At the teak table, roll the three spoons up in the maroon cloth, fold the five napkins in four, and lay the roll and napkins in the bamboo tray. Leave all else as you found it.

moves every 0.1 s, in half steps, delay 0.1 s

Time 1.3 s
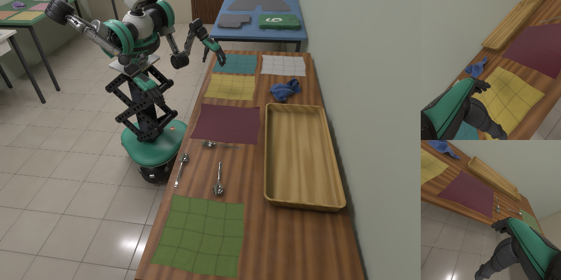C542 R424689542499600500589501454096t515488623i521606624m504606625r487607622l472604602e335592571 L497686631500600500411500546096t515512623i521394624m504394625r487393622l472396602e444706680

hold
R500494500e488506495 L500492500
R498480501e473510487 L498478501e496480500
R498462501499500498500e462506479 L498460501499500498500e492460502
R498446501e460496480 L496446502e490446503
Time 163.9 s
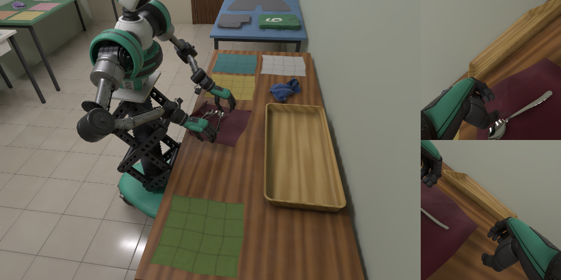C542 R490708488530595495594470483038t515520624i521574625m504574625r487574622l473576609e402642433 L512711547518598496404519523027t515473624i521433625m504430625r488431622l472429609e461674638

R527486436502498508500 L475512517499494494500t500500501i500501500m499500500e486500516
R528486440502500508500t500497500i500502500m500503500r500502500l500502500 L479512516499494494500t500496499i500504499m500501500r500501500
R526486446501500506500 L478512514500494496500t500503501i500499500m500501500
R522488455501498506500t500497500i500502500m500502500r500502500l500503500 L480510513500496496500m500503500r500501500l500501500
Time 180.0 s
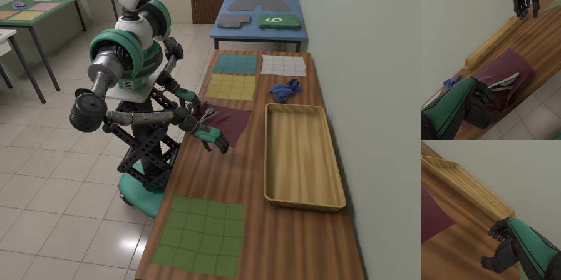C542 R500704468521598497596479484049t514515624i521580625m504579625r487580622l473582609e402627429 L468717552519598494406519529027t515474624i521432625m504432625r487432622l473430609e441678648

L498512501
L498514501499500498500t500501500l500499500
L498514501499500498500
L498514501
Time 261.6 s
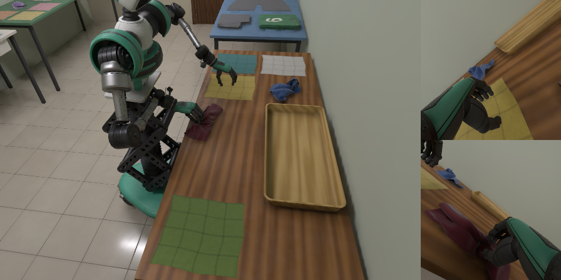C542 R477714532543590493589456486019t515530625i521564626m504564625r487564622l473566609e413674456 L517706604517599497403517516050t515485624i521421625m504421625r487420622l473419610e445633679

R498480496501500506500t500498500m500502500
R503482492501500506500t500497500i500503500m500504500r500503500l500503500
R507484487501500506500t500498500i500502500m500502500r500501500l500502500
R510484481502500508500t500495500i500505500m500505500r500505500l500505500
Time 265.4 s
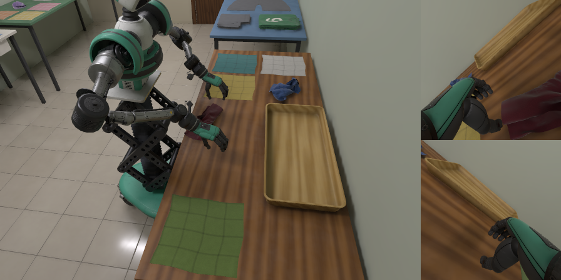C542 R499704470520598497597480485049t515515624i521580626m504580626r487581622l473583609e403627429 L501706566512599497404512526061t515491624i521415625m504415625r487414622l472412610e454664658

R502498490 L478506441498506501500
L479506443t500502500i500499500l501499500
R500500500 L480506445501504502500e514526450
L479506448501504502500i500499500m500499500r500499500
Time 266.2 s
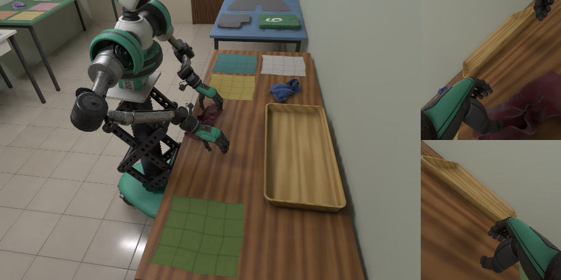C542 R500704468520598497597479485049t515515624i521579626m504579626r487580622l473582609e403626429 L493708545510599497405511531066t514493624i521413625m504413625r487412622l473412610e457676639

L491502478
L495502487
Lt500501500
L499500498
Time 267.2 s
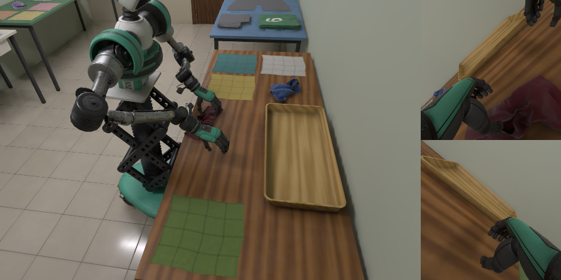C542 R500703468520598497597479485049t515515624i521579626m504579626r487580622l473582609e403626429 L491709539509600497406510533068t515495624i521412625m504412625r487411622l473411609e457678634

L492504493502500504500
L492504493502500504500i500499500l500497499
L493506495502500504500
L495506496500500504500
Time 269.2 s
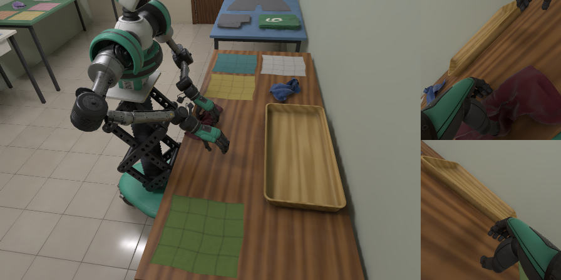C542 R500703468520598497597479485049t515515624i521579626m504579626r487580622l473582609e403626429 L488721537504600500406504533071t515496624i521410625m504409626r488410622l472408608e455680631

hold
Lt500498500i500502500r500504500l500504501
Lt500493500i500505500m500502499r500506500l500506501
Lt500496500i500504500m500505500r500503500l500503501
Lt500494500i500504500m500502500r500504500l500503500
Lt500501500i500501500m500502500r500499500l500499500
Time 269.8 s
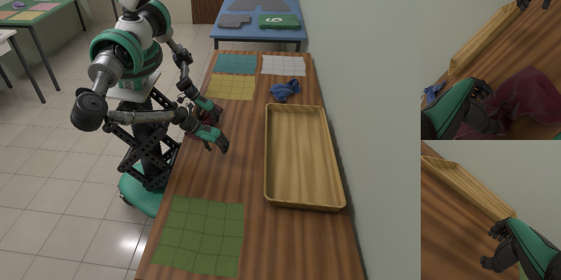C542 R500703468520598497597479485049t515515624i521579626m504579626r487580622l473582609e403626429 L488721537504600499406504533064t515491624i521414625m504411625r488414622l472413609e455680632

Lm500501500
Lt500499500i500501500m501500500r500502500l500502500
Lt500492500i500504500m500502500r500505500l500506500
Lt500498500i500503500m500502500r500502500l500502500
Lt500498500i500503500m500505500r500502500l500501500
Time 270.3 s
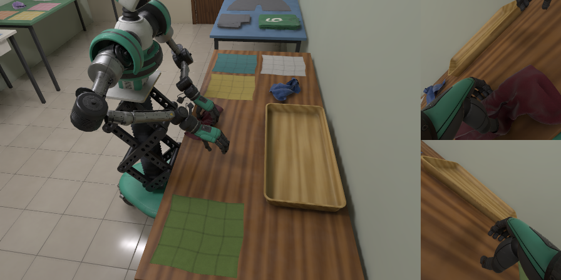C542 R500703468520598497597479485049t515515624i521579626m504579626r487580622l473582609e403626429 L488721537504600500406504533057t515487624i521417625m504414625r488418622l472417609e455680632

Lt500497500i500503500m500501500r500504500l500503500
Lt500489499i500506500m500502500
Lt501482497i499509499m500503499l500504500
Lt501488498m500504499r499503500l500503500
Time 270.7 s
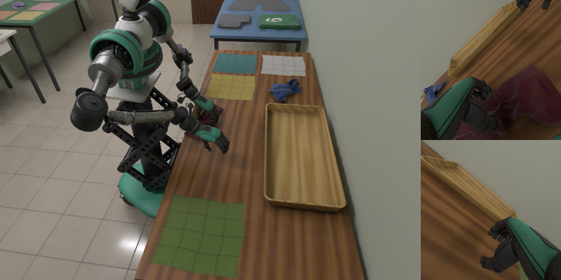C542 R500703468520598497597479485049t515515624i521579626m504579626r487580622l473582609e403626429 L488721537504600499406504533048t515481624i521421625m504417625r488421622l472420609e455680632

Li500506500m500505500r499505500l500504500
Lt500501501r500506500l500505500
L502498499t499502501i500501500r500504500
Lt499505501i500499500m500501500r501500500l501500500
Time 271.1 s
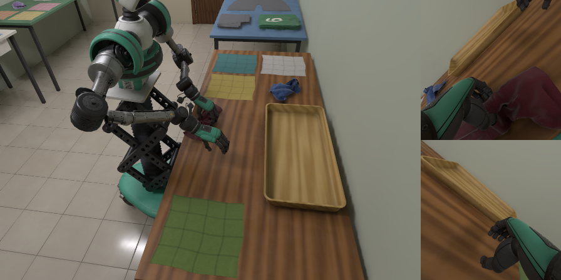C542 R500703468520598497597479485049t515515624i521579626m504579626r487580622l473582609e403626429 L488721537504600499406504533034t516473623i521427625m504422625r487427622l472424609e455680632

Lt499506501m500503500r500498500l500498500
Lt500506501
L500500500t500502501i500501500m500505500r500501500l500501500
Lt500496500m500499500r500504500l500504500
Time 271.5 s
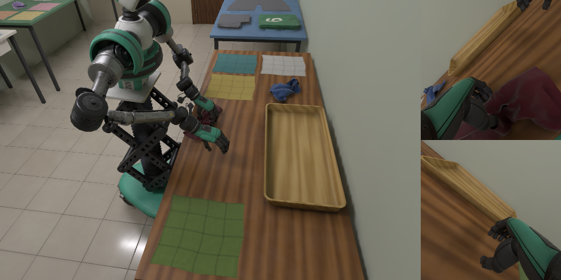C542 R500703468520598497597479485049t515515624i521579626m504579626r487580622l473582609e403626429 L489721537504600500406504533039t515479624i521426625m504425625r488425622l472423609e455680631

Lt501487498i500506500m500501500
Lt501480495i500509498m500503499r500504500l500504500
Lt501482495i500510498m500506499r500503500l500503500
Lt501486496i500509498m500506499r500503500l500503500
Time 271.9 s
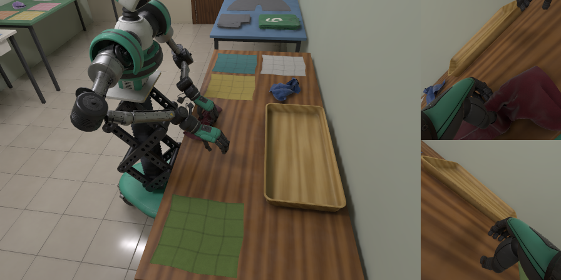C542 R500703468520598497597479485049t515515624i521579626m504579626r487580622l473582609e403626429 L489721537504600499406504533023t516467622i521431625m504427625r488430622l472428609e455680631

Li500507499m500504499r500504500l500503500
Lt501494499i500505500m500504500r500504500l500504500
Lt501493498i500506499m500503500r500504500l500504500
Lm500503500r500504500
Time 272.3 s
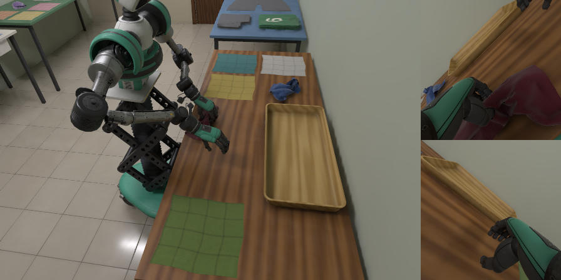C542 R500703468520598497597479485049t515515624i521579626m504579626r487580622l473582609e403626429 L489721537504600499406504533010t516460621i521436624m504433624r488433622l472432609e455680631

L502500499t501492498i499508498m500503500r500504499l500503500
Ll500503500
Lt501491497m500502500
Lt501490497i500509498m500502500r500503500l500502500
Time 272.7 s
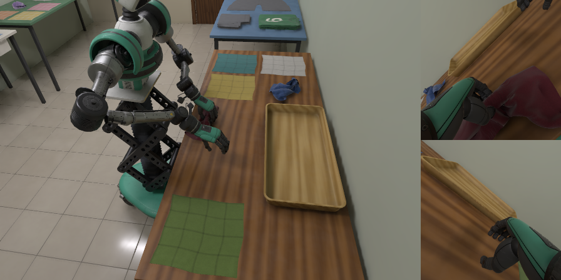C542 R500703468520598497597479485049t515515624i521579626m504579626r487580622l473582609e403626429 L489721537504600499406504533008t516459621i520437625m504436624r488437622l472436609e455680631

Li500510498l500502500
Lm500502499r500503500
Lt500490496i500511497m500502499r500503500l500502500
Lt500495498i500508498m500501500r500503500
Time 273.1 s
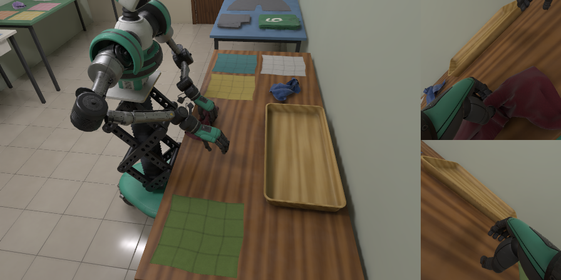C542 R500703468520598497597479485049t515515624i521579626m504579626r487580622l473582609e403626429 L489721537504600499406504533007t517459622i521437625m504438624r488439622l472438609e455680631

Lt499499500i500506498m500499501
hold
Li500505499l500501500
L500500500
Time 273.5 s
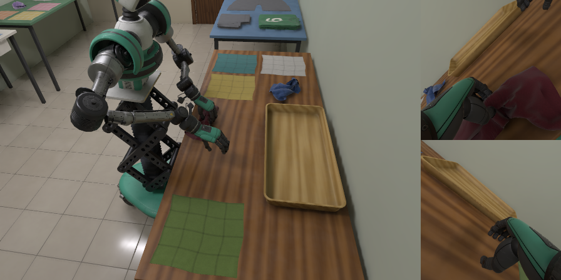C542 R500703468520598497597479485049t515515624i521579626m504579626r487580622l473582609e403626429 L489721537504600499406504533009t516461623i521438625m504438624r488440622l472439609e455680631

Lr500502499
Lt500495499i500505499
Lm500501500
Lt500494498
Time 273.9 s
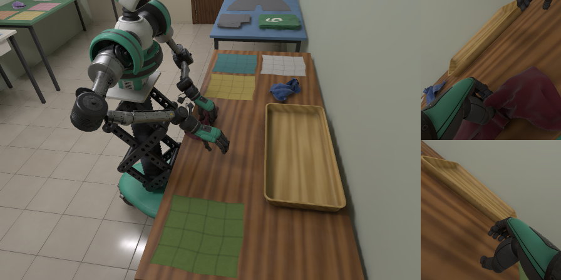C542 R500703468520598497597479485049t515515624i521579626m504579626r487580622l473582609e403626429 L489721537504600500406504533009t516462623i521439625m504438624r487441622l472440609e455680631

Lt500493498i500506498r500502500l500501500
Lm500501500
Lt500492498i500507498
Lt500492497m500501500
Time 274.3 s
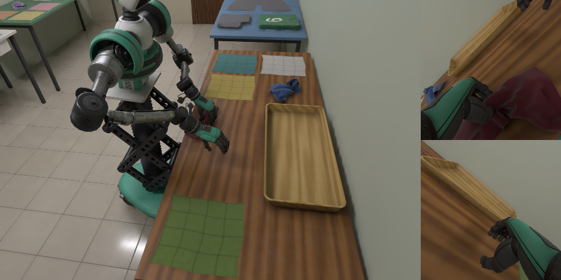C542 R500703468520598497597479485049t515515624i521579626m504579626r487580622l473582609e403626429 L489721537504600499406504533008t516462623i521439625m504439624r487442622l472441609e455680631

Lt500491497l501501500
Li499507498m500501500r500502500
Lt500493498
hold
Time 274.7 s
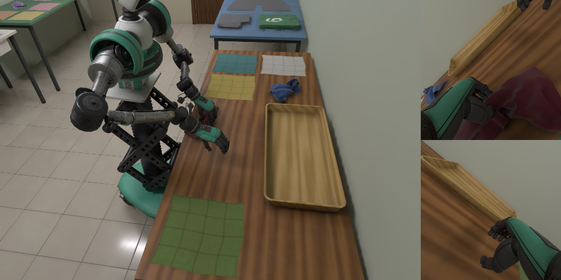C542 R500703468520598497597479485049t515515624i521579626m504579626r487580622l473582609e403626429 L489721537504600500406504533007t516461623i521439625m504440624r487442622l473442609e455680631

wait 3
Lt500493498i500506498
hold
Lr500502499
Li500506499
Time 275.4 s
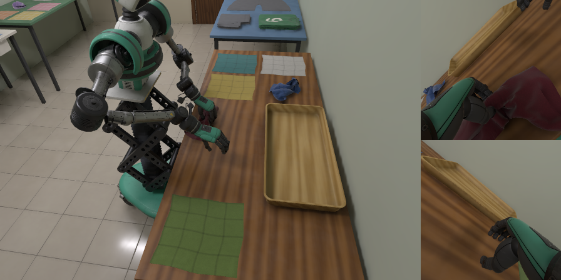C542 R500703468520598497597479485049t515515624i521579626m504579626r487580622l473582609e403626429 L489721537504600499406504533008t516462624i521439625m504440624r487442622l473442609e455680631

Lt500493498
hold
Ll500501500
Lt500494498
hold
Lt500495498i499506498
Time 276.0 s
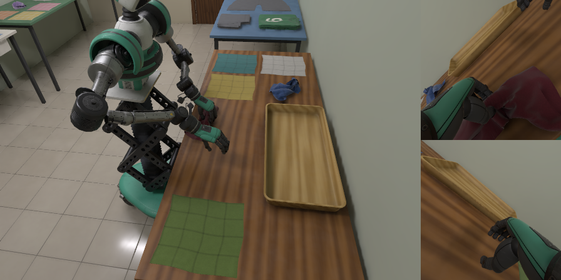C542 R500703468520598497597479485049t515515624i521579626m504579626r487580622l473582609e403626429 L489721537504600499406504533008t516462624i521439626m504440624r487443622l473443609e455680631

hold
Lt500496499i500505499
Lt500494498i500505498
Lt500492498i500506498
hold
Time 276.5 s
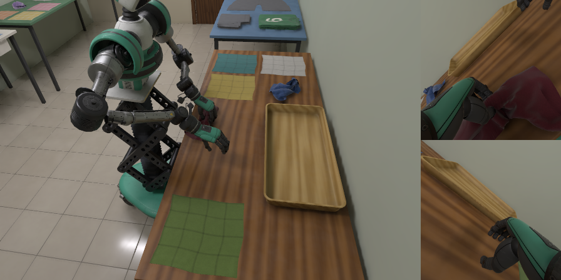C542 R500703468520598497597479485049t515515624i521579626m504579626r487580622l473582609e403626429 L489721537504600500406504533008t516462624i521439626m504440624r487444622l473443609e455680631

Lr500501500
Lt500493498
hold
hold
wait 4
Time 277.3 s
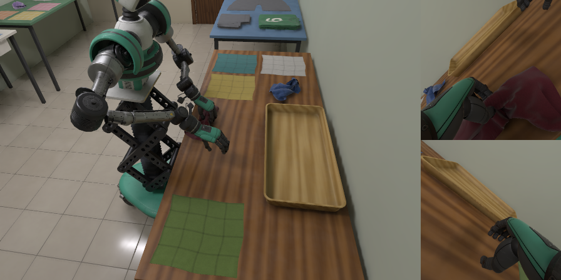C542 R500703468520598497597479485049t515515624i521579626m504579626r487580622l473582609e403626429 L489721537504600500406504533007t515462624i521439626m504440624r487443622l473443609e455680631

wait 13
L500498500
L500494500
L502488499
L504484498
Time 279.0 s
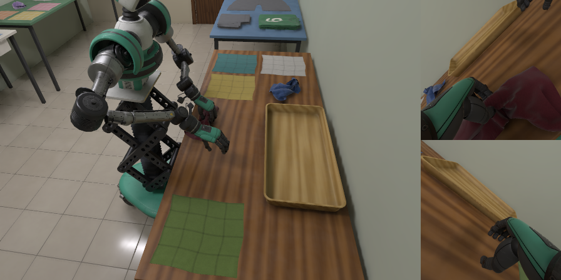C542 R500703468520598497597479485049t515515624i521579626m504579626r487580622l473582609e403626429 L489721537504600500406504533008t515462624i521439626m504440624r487443622l473443609e455680631

L504478498
L504476498
L504476500t500496499
L506474499t501497499
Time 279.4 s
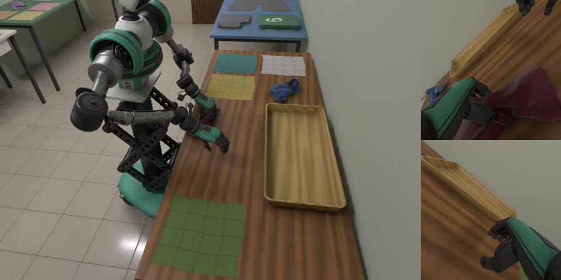C542 R500703468520598497597479485049t515515624i521579626m504579626r487580622l473582609e403626429 L490717537504600499406504533003t515459623i521443625m504440624r487444622l473443609e456680631

L506472499
L506474499t500498499i500502499r500502500
L506476499i500502500
L508474498t500499500i500501500
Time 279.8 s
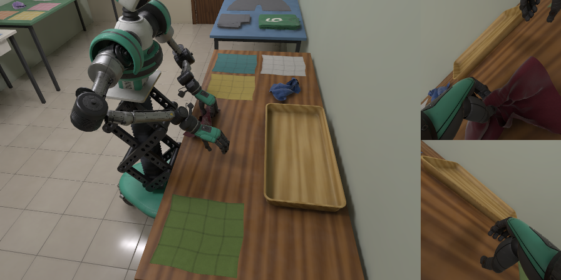C542 R500703468520598497597479485049t515515624i521579626m504579626r487580622l473582609e403626429 L491712537504600499406504533003t516459623i521443625m504440624r487444622l473443609e457679630

L511472499t500497499i500502499
L512472498501498502500i500502499
L515472499t500498500l500501500e518492491
L517470498500498500500e518492491
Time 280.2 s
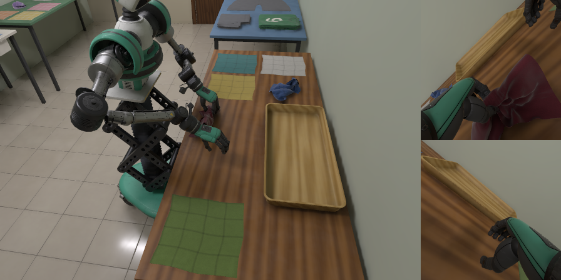C542 R500703468520598497597479485049t515515624i521579626m504579626r487580622l473582609e403626429 L493707536503600500405503532003t515460623i521442625m504440624r487445622l473443609e459679628

L519468497500498500500t500498499e518492491
L519466497500496500500t500498499
L520466499t500499500m500500501
L521468498500496500500i500501500
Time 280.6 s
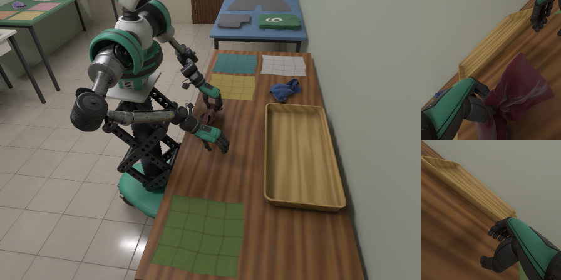C542 R500703468520598497597479485049t515515624i521579626m504579626r487580622l473582609e403626429 L496701536503600500405503531004t515460623i521442625m504440624r487445622l473444609e463677626

L521468496t500499500
L519470497500498500500
L520470499499498498500i500502500r501501499l500501500
L519472497500496500500t500499499i500501500
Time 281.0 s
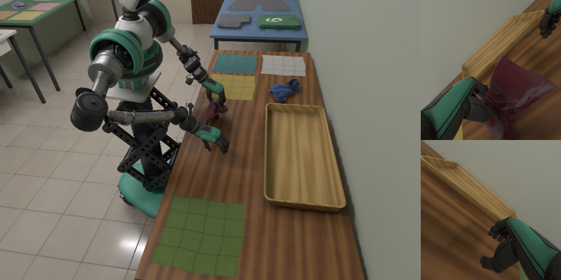C542 R500704468520598497597479485049t515515624i521579626m504579626r487580622l473582609e403626429 L500695535503600500404503529006t515461624i521443625m504439626r487446622l473444609e466676623

L517476498
L514478497500498500500t500499500
L513482500
L509484500500498500500
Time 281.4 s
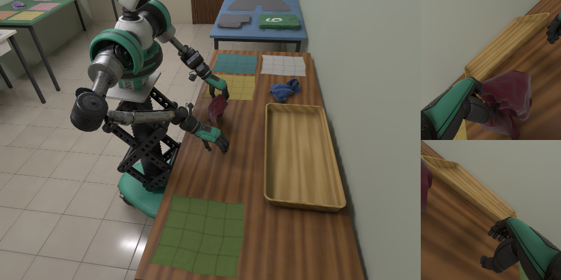C542 R500704468520598497597479485049t515515624i521579626m504579626r487580622l473582609e403626429 L504690535503600500404503527007t516463624i521443625m504439626r488447621l473445609e468675621

L506488499
L504492500
hold
hold
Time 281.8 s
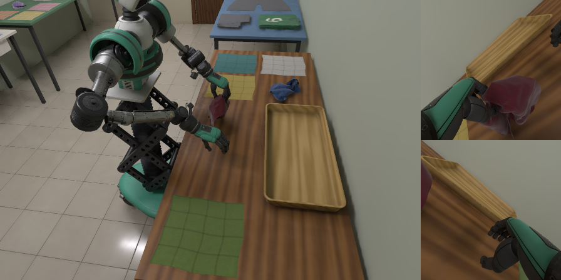C542 R500704468520598497597479485049t515515624i521579626m504579626r487580622l473582609e403626429 L506688535503600500404503526008t516464625i521443625m504439626r488447621l473445609e469674620

L500498500
hold
hold
L500498500
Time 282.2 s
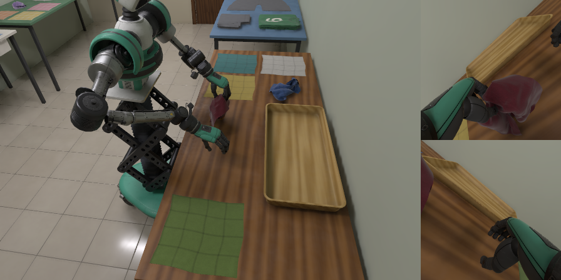C542 R500703468520598497597479485049t515515624i521579626m504579626r487580622l473582609e403626429 L506688535503600500404503526008t516464625i521443625m504439626r488447621l473445609e469674620

hold
hold
hold
hold
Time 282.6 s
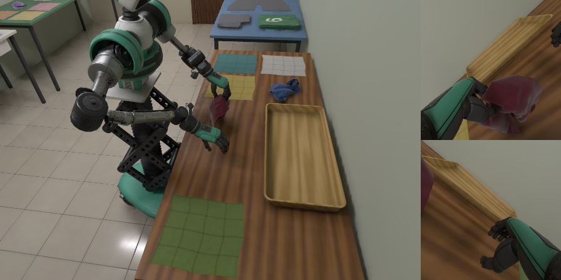C542 R500704468520598497597479485049t515515624i521579626m504579626r487580622l473582609e403626429 L506688535503600500404503526008t516464625i521443625m504439626r488447621l473445609e469674620

hold
hold
hold
hold
Re494508501
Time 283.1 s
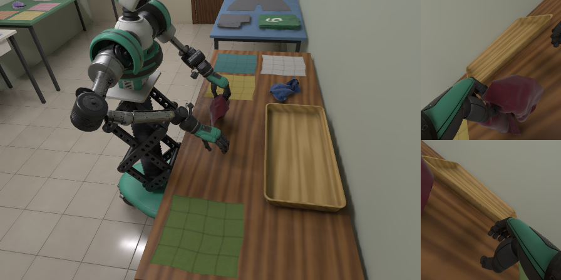C542 R500704468520598497597479485049t515515624i521579626m504579626r487580622l473582609e403626429 L506688535503600500404503526008t516464625i521443625m504439626r488447621l473445609e469674620

R499500498
Re489510501
hold
R498500501500502500500e488518504
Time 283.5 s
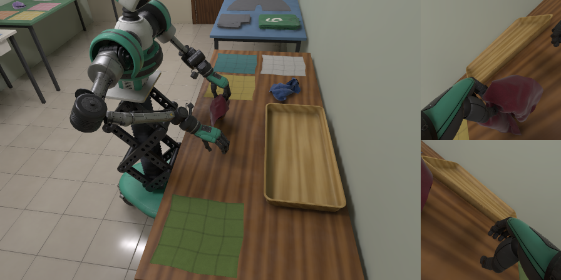C542 R500704467520598497597479485049t515515624i521579626m504579626r487580622l473582609e402627429 L506688535503600500404503526008t516464625i521443625m504439626r488447621l473445609e469674620

Re487522505
Re485524506
R500500500e485524506
Re480530508
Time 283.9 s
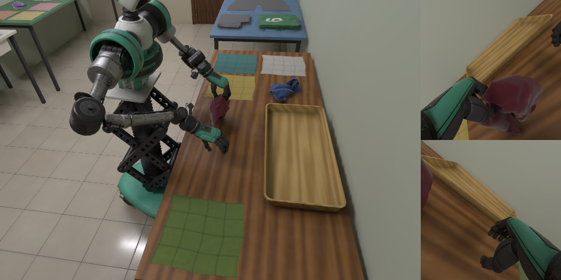C542 R500703468520598497597479484049t515515624i521579626m504579626r487580622l473582609e399631430 L506688535503600500404503526008t516464625i521443625m504439626r488447621l473445609e469674620

R499500498e475538513
R499498498500498500500e481528510
R497500499499496498500e488508504
R496500502498492496500
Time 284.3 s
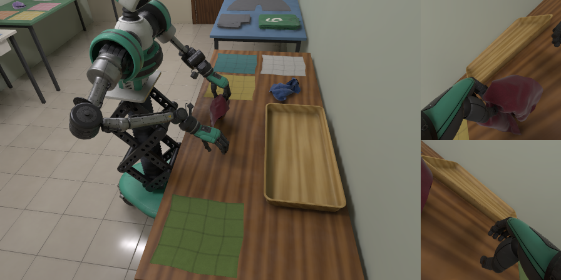C542 R500703468520598497597479485049t515515624i521579626m504579626r487580622l473582609e395637432 L506688535503600500404503526008t516464625i521443625m504439626r488447621l473445609e469674620

R496500502499488494500
R493504504499482494500
R491504505499478494500
R489502506500476491500
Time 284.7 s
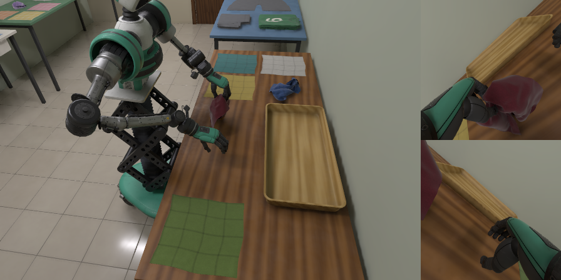C542 R499704468525597499597475495049t515515624i521579626m504579626r487580622l473582609e394633431 L506688535503600500404503526008t516464625i521443625m504439626r488447621l473445609e469674620

R490504507502472490500
R489506508502470490500
R489504508502468490500
R486504507501466488500
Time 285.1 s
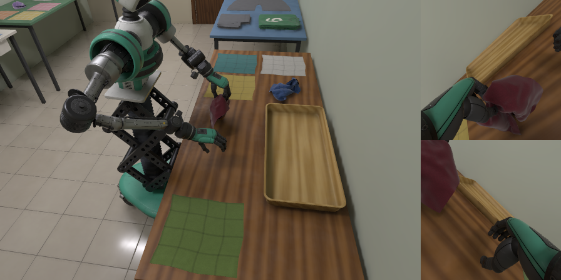C542 R498705470530595505594469514049t515515624i521579626m504579626r487580622l473582609e392629430 L506688535503600500404503526008t516464625i521443625m504439626r488447621l473445609e469674620

R486504507502464487500
R488504506505464488500
R489504508505464488500
R489506508505466488500
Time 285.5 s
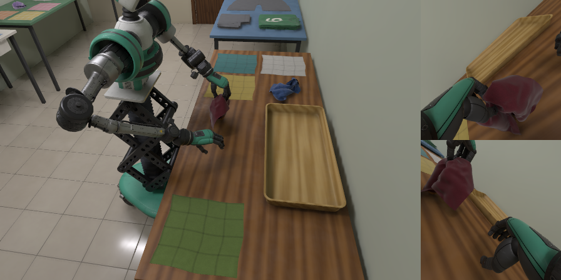C542 R495705472536592515585461536049t515515624i521579626m504579626r487580622l473582609e390628431 L506688535503600500404503526008t516464625i521443625m504439626r488447621l473445609e469674620

R489506508506466490500
R491506509507468492500
R491504509507468492500
R493502508507472492500e521502498
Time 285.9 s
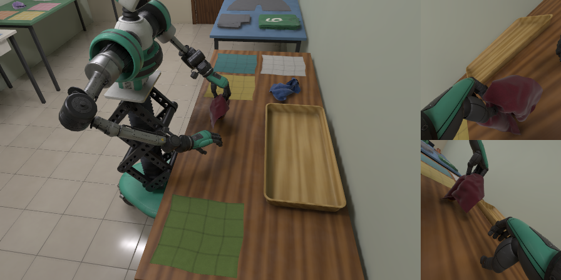C542 R493707475537589527572454552049t515515624i521579626m504579626r487580622l473582609e393627430 L506688535503600500404503526008t516464625i521443625m504439626r488447621l473445609e469674620

R492502506505474493500e510518502
R495502507504478495500
R494504505505482497500
R496502505504486498500
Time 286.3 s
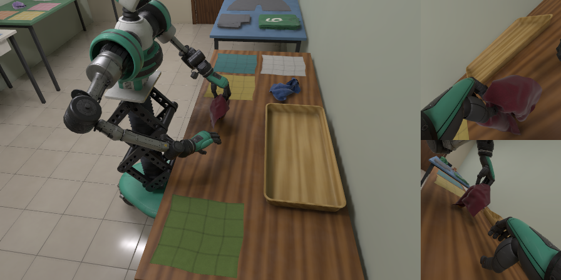C542 R492707476536586536560449562049t515515624i521579626m504579626r487580622l473582609e396629430 L506688535503600500404503526008t516464625i521443625m504439626r488447621l473445609e469675619

R497502504502492499500
R499500503502496499500
hold
hold
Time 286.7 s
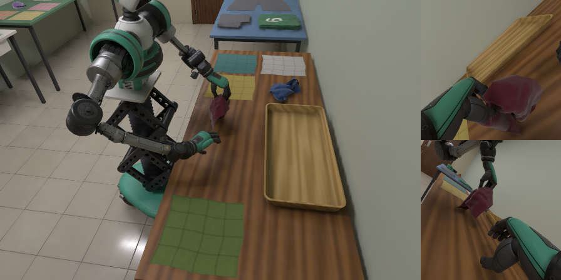C542 R491707476535585540556447564049t515515624i521579626m504579626r487580622l473582609e396632430 L506688535503600500404503526008t516464625i521443625m504439626r488447621l473445609e469674619

hold
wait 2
L500500500
L500502500
L501504502
